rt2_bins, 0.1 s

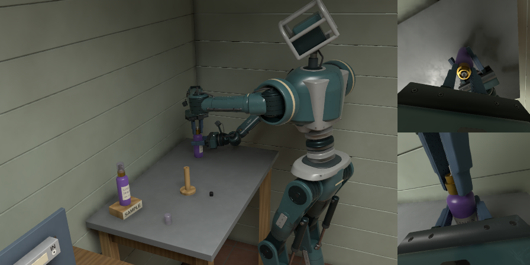R 582 184 86, 82 57 -12, 57 -82 0, 47. L 567 175 142, 0 0 -100, -20 -98 0, 29. Base. Camera -864 1389 900, 70 -60 -38, -66 -75 -5

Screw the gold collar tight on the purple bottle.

0 128 128 128 128 128 128 162 128 128 128 128 128 127 162 128 128 128
